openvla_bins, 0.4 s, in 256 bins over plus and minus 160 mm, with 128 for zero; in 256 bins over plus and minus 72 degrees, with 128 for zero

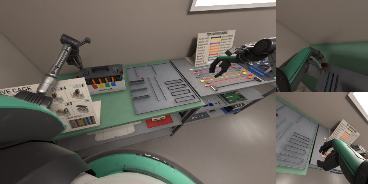R 436 -107 523, 2 65 76, 2 -76 65, 28, tips 15 25 124, 24 68 125, 7 68 125, -10 40 66, -21 39 60. L -412 -181 658, 0 64 77, 81 45 -37, 18, tips 15 -30 124, 24 -64 125, 6 -63 125, -10 -40 66, -22 -39 59. Base. Head 17 49. Camera 571, -1 -64 -77

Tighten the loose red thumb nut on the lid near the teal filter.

128 128 128 128 128 128 73 128 128 128 128 128 128 128 128 128 128 128 128 128 128 128 128 129 129 128 92 84 36 128 130 128 128 132 128 128 130 128 128 128 128 128 128 128 128 128 128 128 128
